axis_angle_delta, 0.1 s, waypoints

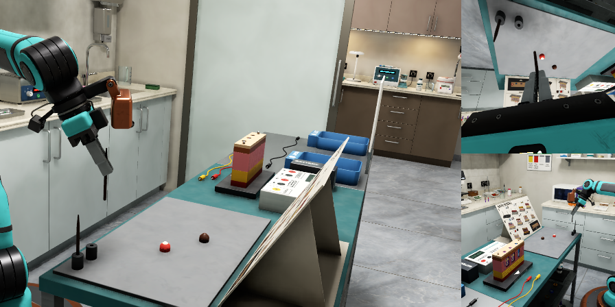R 473 -53 192, 38 29 -88, -59 81 1, 5. Camera 1084 -755 480, -42 87 -25, 88 46 10

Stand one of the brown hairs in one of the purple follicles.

position: 0.0 2.2 0.0; gripper: 0.0
